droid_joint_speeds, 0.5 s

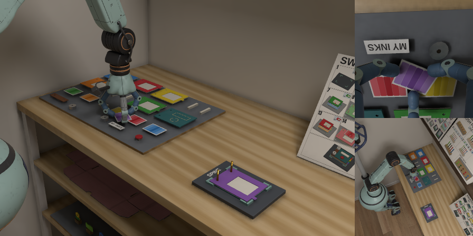R joints -4 34 115 -1 23 -55, 423 34 18, 0 0 -100, 50 87 0, 46, tips 0 -32 134, 27 15 133, -27 15 133. Torso joints 272. Base. Camera -264 -878 580, 64 62 -44, 70 -71 2

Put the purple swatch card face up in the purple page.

[0.00, -0.09, 0.01, 0.00, 0.07, 0.00, 0.78, 0.000, 0.000, 0.000, 0.000, 0.000, 0.000, 0.000, 0.000, 0.000, 0.000, 0.000, 0.000, 0.000]
